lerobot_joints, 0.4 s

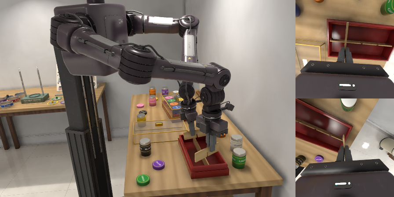R joints 72 17 -93 66 -75 -12 83, 530 -80 129, 0 0 -100, 82 -57 0, 3. L joints 86 18 -127 96 -54 -14 13, 425 88 92, 10 5 -99, 43 -90 0, 3. Torso joints 879. Base. Camera 629 -872 613, -37 87 -33, 93 37 -7
{"right_j1.pos": 72.3, "right_j2.pos": 16.5, "right_j3.pos": -93.4, "right_j4.pos": 65.6, "right_j5.pos": -75.2, "right_j6.pos": -12.2, "right_j7.pos": 83.0, "right_grip.pos": 3, "left_j1.pos": 86.4, "left_j2.pos": 17.6, "left_j3.pos": -126.5, "left_j4.pos": 96.2, "left_j5.pos": -54.2, "left_j6.pos": -13.6, "left_j7.pos": 13.3, "left_grip.pos": 3, "t1.pos": 879.0, "forward.pos": 0.0, "left.pos": 0.0, "turn_left.pos": 0.0}

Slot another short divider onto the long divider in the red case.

{"right_j1.pos": 72.3, "right_j2.pos": 16.5, "right_j3.pos": -93.4, "right_j4.pos": 65.6, "right_j5.pos": -75.2, "right_j6.pos": -12.2, "right_j7.pos": 83.0, "right_grip.pos": 0, "left_j1.pos": 84.5, "left_j2.pos": 16.7, "left_j3.pos": -127.1, "left_j4.pos": 94.7, "left_j5.pos": -53.1, "left_j6.pos": -14.8, "left_j7.pos": 13.0, "left_grip.pos": 0, "t1.pos": 879.0, "forward.pos": 0.0, "left.pos": -0.1, "turn_left.pos": 0.0}
